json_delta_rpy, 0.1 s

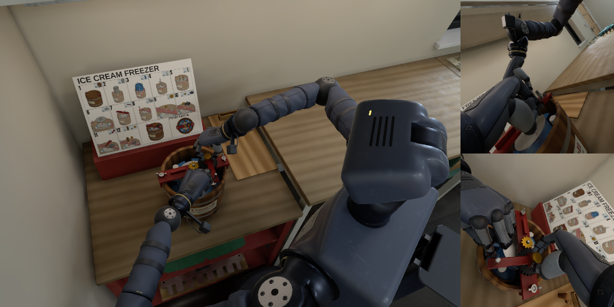R 524 -70 249, 1 1 -100, 89 46 1, 20, tips 10 35 123, 24 67 125, 8 73 126, -10 40 63, -21 39 57. L 461 -8 232, 14 -66 -74, -17 72 -67, 0, tips 21 -44 80, 18 -45 124, 6 -44 74, -10 -40 67, -22 -39 60. Base. Camera 101 396 1063, 36 -51 -78, -76 -64 6

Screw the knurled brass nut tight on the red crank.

{"right": {"position": {"x": -0.3, "y": 0.5, "z": 0.0}, "rotation": {"roll": 0.2, "pitch": -0.2, "yaw": -4.3}, "grip": 0.03, "thumb": {"thumb_x": 2.3, "thumb_y": 0.0, "thumb_z": 0.1}, "middle": {"middle_x": -0.8, "middle_y": -0.4, "middle_z": -1.0}, "little": {"little_x": 0.1, "little_y": 1.0, "little_z": -0.5}}}
